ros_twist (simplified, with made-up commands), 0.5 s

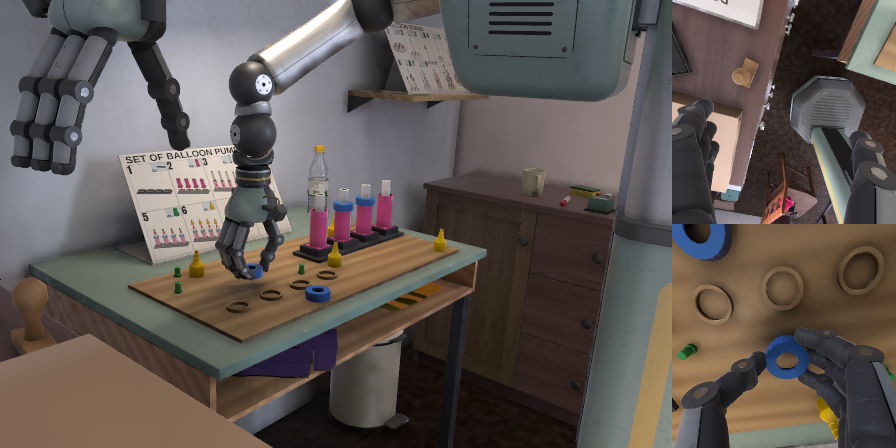R 509 -92 44, 0 0 -100, 34 94 0, 36, tips 0 -25 144, 23 19 145, 0 29 147, -23 20 146. L 333 354 323, 0 0 -100, 0 -100 0, 126, tips 0 76 145, 23 -74 147, 0 -74 147, -23 -74 147. Base. Camera -74 724 398, 44 -86 -26, -88 -47 5

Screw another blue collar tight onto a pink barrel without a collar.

right_twist: {linear: {x: -0.006, y: -0.127, z: 0.131}, angular: {x: 0.00, y: 0.00, z: 0.99}}
right_gripper: {position: 0.021}
right_thumb: {thumb_x: 0.000, thumb_y: 0.000, thumb_z: 0.000}
right_index: {index_x: 0.000, index_y: 0.000, index_z: 0.000}
right_middle: {middle_x: 0.000, middle_y: 0.000, middle_z: 0.000}
right_ring: {ring_x: 0.000, ring_y: 0.000, ring_z: 0.000}
left_twist: {linear: {x: 0.000, y: 0.000, z: 0.000}, angular: {x: 0.00, y: 0.00, z: 0.00}}
left_gripper: {position: 0.126}
left_thumb: {thumb_x: 0.000, thumb_y: 0.000, thumb_z: 0.000}
left_index: {index_x: 0.000, index_y: 0.000, index_z: 0.000}
left_middle: {middle_x: 0.000, middle_y: 0.000, middle_z: 0.000}
left_ring: {ring_x: 0.000, ring_y: 0.000, ring_z: 0.000}
cmd_vel: {linear: {x: 0.000, y: 0.000}, angular: {z: 0.000}}
